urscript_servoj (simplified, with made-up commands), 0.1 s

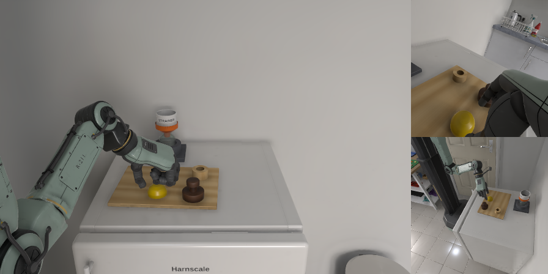R joints 4 0 115 -28 -84 69, 562 -117 63, 29 9 -95, 30 -95 0, 38, tips 19 17 149, 20 96 150, 8 52 90, -13 48 80. Torso joints 711. Camera -272 -370 551, 91 14 -39, 15 -99 0
servoj([0.0726, -0.0086, 2.0058, -0.4916, -1.4712, 1.2103])
rq_move(171)
set_thumb([0.019, 0.017, 0.149])
set_index([0.020, 0.096, 0.150])
set_middle([0.008, 0.052, 0.090])
set_ring([-0.013, 0.048, 0.080])
set_torso([0.711])

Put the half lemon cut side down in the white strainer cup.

servoj([0.0681, -0.0019, 1.9825, -0.4945, -1.4600, 1.2213])
set_thumb([0.020, 0.017, 0.149])
set_ring([-0.013, 0.048, 0.081])
